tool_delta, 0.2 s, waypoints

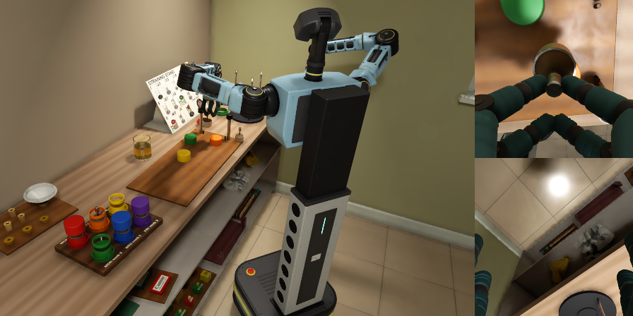R 393 643 1727, 0 100 0, -90 0 -43, 112, tips 19 -66 131, 19 66 131, -19 66 131, -19 -66 131. L -86 749 1657, -1 100 1, 49 0 87, 8, tips 19 12 130, 19 -12 130, -19 -5 128, -19 6 128. Base. Camera 927, 3 51 86, 100 -6 0

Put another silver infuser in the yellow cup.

R500500500500500500500 L495423498501499500492t500487495i500520490m500513493r500487493 B500500500
